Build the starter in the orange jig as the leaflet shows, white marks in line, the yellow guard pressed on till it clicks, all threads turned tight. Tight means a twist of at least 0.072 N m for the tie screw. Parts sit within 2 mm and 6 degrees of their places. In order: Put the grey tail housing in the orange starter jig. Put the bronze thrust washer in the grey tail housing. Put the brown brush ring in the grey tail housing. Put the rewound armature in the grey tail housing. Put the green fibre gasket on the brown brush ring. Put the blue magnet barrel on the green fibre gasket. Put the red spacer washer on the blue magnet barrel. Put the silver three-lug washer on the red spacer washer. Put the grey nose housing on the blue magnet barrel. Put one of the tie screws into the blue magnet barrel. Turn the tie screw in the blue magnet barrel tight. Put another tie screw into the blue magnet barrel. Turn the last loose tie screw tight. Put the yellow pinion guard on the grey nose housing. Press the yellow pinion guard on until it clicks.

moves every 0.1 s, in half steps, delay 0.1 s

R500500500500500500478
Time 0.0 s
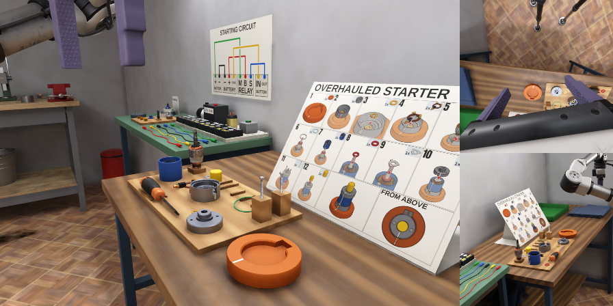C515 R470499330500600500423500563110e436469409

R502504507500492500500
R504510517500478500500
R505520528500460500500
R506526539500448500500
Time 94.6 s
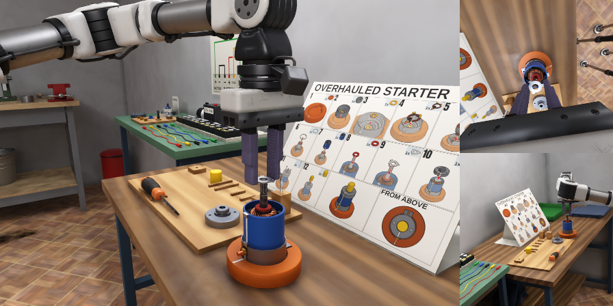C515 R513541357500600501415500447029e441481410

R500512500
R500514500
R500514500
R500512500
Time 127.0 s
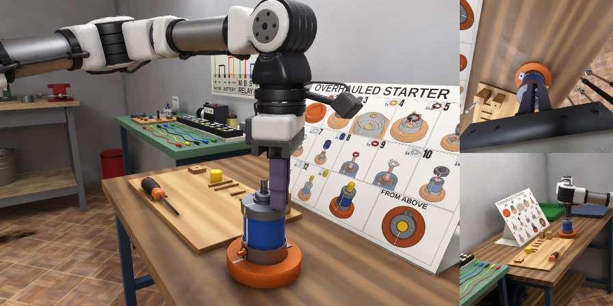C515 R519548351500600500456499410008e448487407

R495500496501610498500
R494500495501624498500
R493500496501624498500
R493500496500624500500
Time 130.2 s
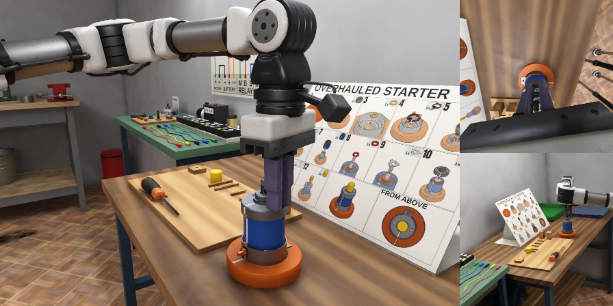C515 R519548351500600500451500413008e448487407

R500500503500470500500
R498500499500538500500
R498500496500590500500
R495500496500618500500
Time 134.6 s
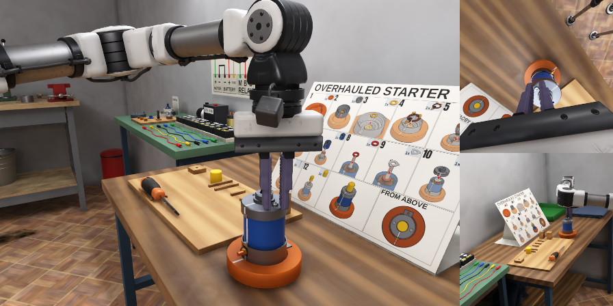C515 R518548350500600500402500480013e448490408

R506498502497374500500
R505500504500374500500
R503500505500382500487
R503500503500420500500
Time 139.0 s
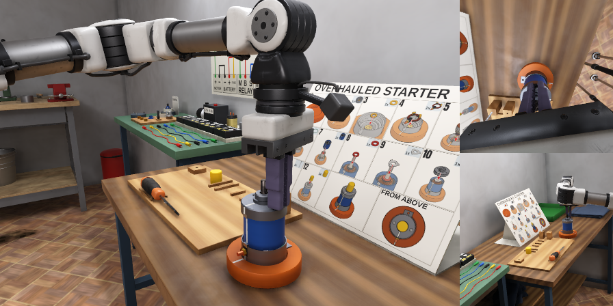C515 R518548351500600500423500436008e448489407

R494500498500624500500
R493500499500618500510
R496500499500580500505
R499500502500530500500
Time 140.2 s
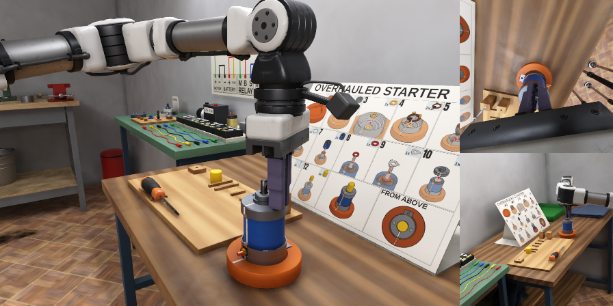C515 R519548351500600500462500408008e448487407

R498500499500538500500
R498500496501592498500
R495500496501620498500
R495500496501624498500
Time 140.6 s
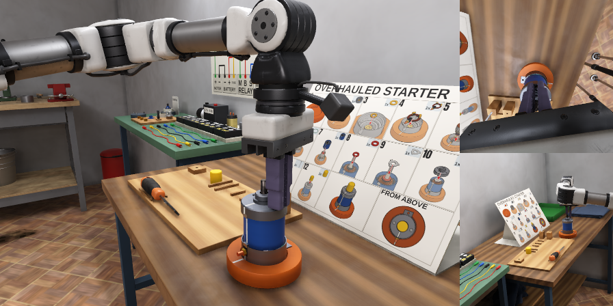C515 R518548350500600500417500444008e448489407

R494500498500624500500
R493500499503618500510
R496500499501580498505
R499500502500530500500
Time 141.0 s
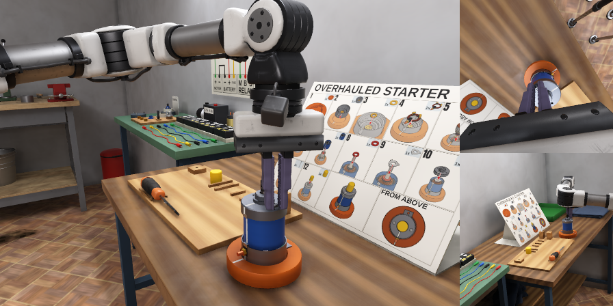C515 R517548350500600500400500506013e448491408

R502500501499462502500
R504502501499410502500e503494497
R507500501499382502500
R506500502500376500500
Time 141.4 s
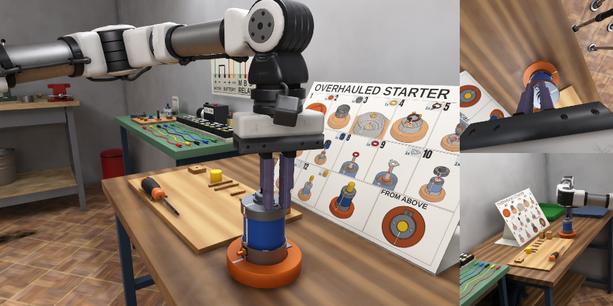C515 R518548351500600500409500460013e448490408

R505500504500374500500
R505500504500382500487e498490499
R505500504499420502500
R502500501499462502500
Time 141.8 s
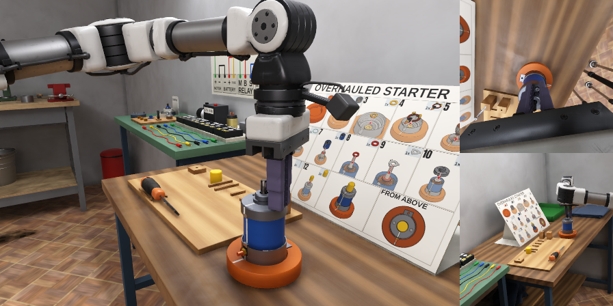C515 R519548351500600500464499407009e448488407

hold
hold
hold
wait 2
R498500499501548498500
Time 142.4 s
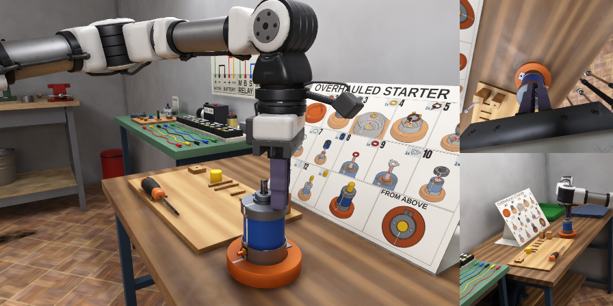C515 R519548351500600500466499406008e448488407

R497500497501596498500
R495500496501622498500
R494500498500624500500
R493500499500626500500
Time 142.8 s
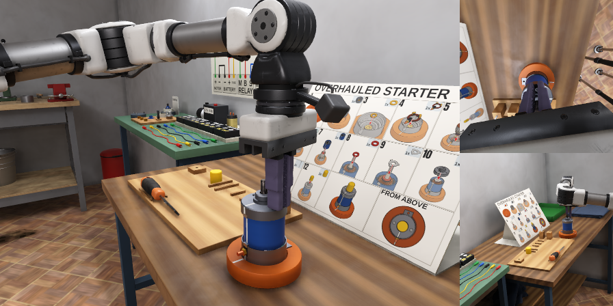C515 R518548350500600500417500444008e448490408

R493500499503618500510
R494500500503580500505
R497500500500530500500
R503500500499462502500
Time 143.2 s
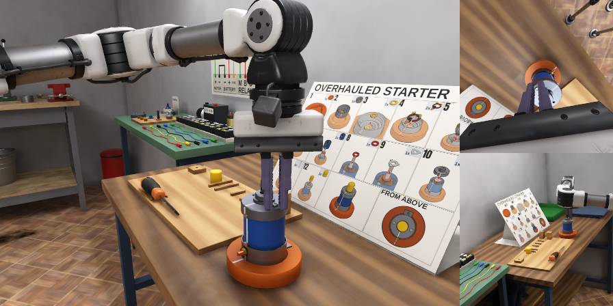C515 R517548350500600500400500508018e448492408

R507500501499408502500
R507500501500380500500
R506500502500376500500
R505500504500376500500e498488499
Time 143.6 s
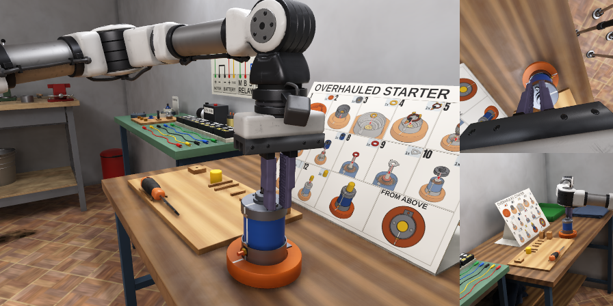C515 R518548351500600500414500450013e448489407

R505500504499382502487
R502500504499418502500
R502500501500470500500
R498500499501538498500
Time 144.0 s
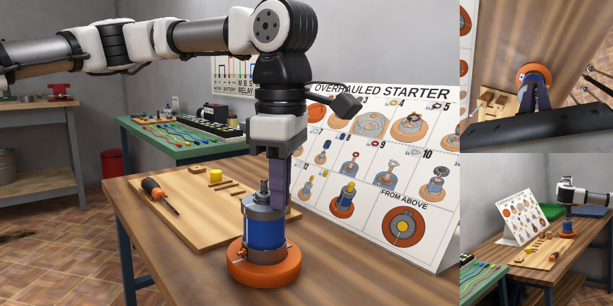C515 R519548351500600500464500407008e448487407

R498500496501592498500
R495500496500620500500
R495500496500624500500
R494500498500624500500
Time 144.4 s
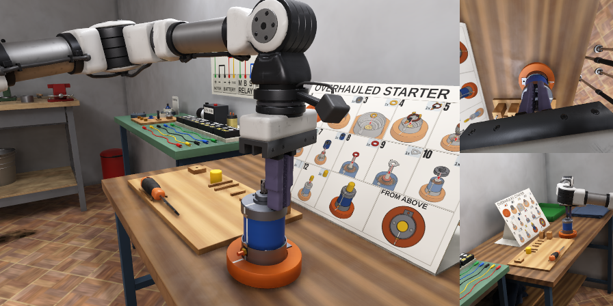C515 R518548351500600500417500444008e448490407

R493500499501618498510
R496500499500580500506
R499500502500530500500
R503500500500462500500
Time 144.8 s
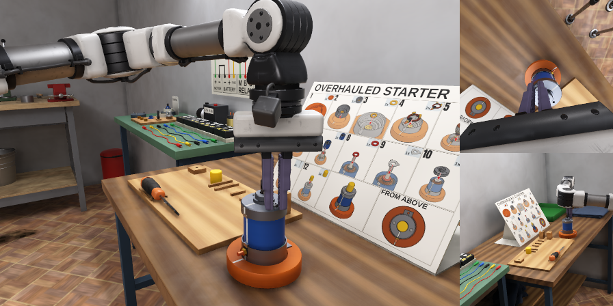C515 R517548350500600500400500508008e448492408

R504500501500410500500
R507500501499380502500e503492497
R506500502499374502500
R505500504499374502500
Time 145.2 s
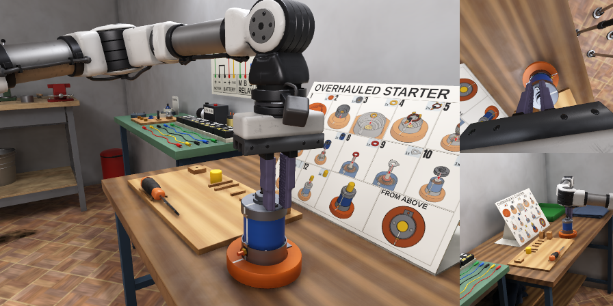C515 R518548351500600500420499440014e448490407

R503500505500382500487
R503500505500420500500
R502500501500470500500
R500500497500538500500
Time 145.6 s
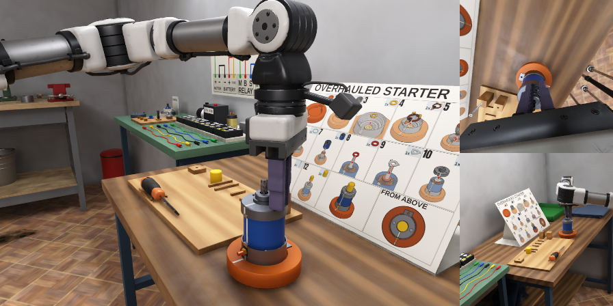C515 R519548351500600500464500407014e448487407

R497500495500592500500
R495500496501620498500
R495500496501624498500
R494500498500624500500
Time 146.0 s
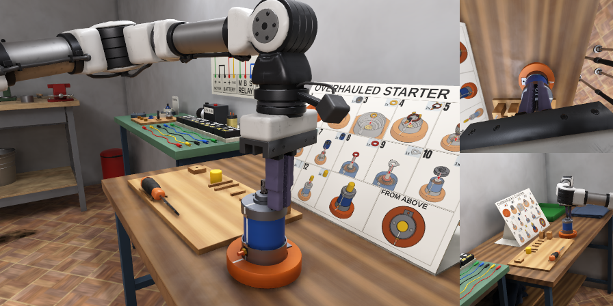C515 R518548351500600500417500444008e448490407

R493500499500618500510
R496500499500582500505
R497500500500530500500
R503500500500462500500
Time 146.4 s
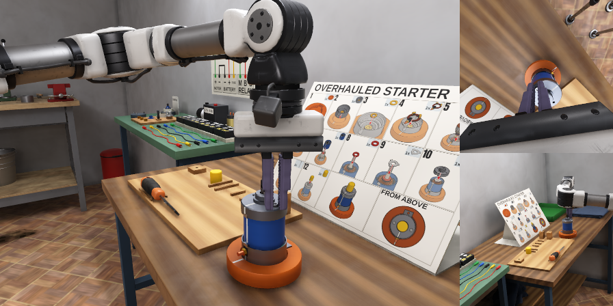C515 R517548350500600500400500508013e448492408

R504500501500408500500e503496497
R507500501499380502500
R506500502499376502500
R506500505499376502500
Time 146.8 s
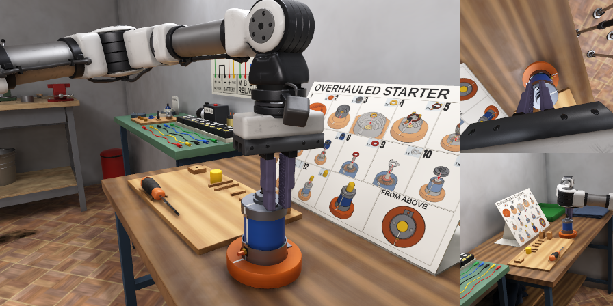C515 R518548350500600500414499449013e448490407

R505498507500382500487
R502500504500420500500
R500500500500470500500
R500500497500538500500
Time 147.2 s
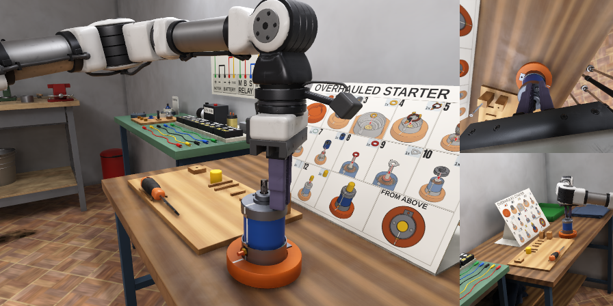C515 R519548351500600500464500407008e448487407

R498500496500590500500
R495500496501620498500
R495500496501624498500
R494500498501626498500
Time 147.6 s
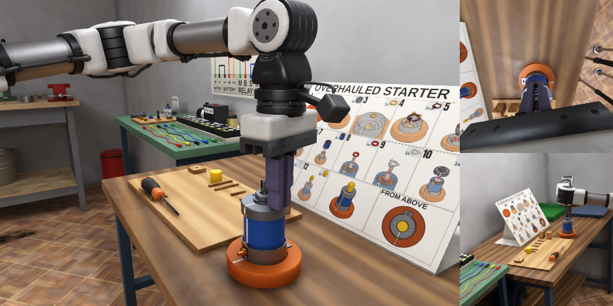C515 R518548351500600500417500444008e448490407

R494500498500618500510
R496500499500580500505
R500500500500530500500
R503500500500462500500
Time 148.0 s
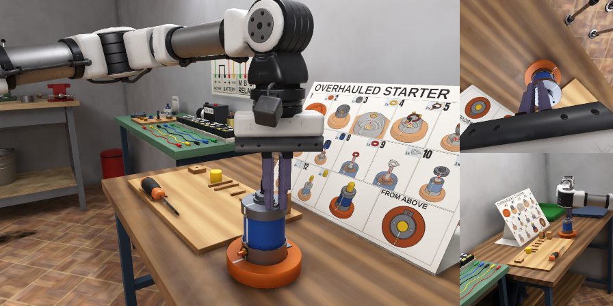C515 R517548350500600500400500508017e448492408

R504500501500410500500
R506500502499380502500e503492497
R506500502499374502500
R505500504499374502500
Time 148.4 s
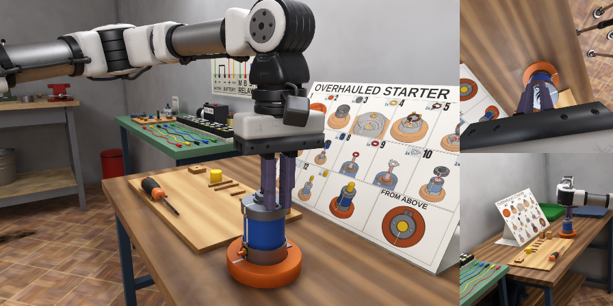C515 R518548351499600500414499450013e448490407

R503500505500382500487
R503500505500420500500
R502500501500462500500
hold
